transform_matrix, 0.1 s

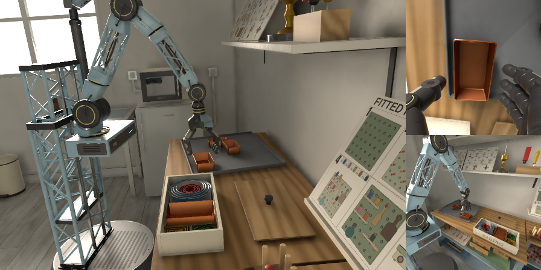R 569 37 99, 2 0 -100, 95 31 2, 99, tips 0 -62 176, 30 60 178, 0 60 178, -30 60 178. Camera 790 -1322 604, -15 94 -30, 99 14 -6
matrix: -0.314 0.949 0.023 0.569 0.949 0.314 -0.001 0.037 -0.008 0.021 -1.000 0.099; gripper: 0.099; thumb: 0.000 -0.062 0.176; index: 0.030 0.060 0.178; middle: 0.000 0.060 0.178; ring: -0.030 0.060 0.178

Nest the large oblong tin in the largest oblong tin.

matrix: -0.313 0.950 0.026 0.569 0.950 0.313 0.006 0.037 -0.002 0.027 -1.000 0.095; thumb: 0.000 -0.063 0.176
